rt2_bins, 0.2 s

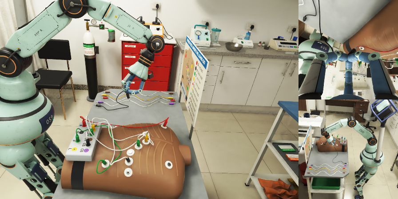R 475 -24 193, -46 -27 -85, 26 -95 16, 0, tips 0 -8 133, 6 3 131, -7 6 133. Base. Camera 538 -828 631, 5 86 -50, 100 -2 6

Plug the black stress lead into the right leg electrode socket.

0 102 104 130 122 149 120 255 128 128 128 128 128 128 128 128 128 128 128 128
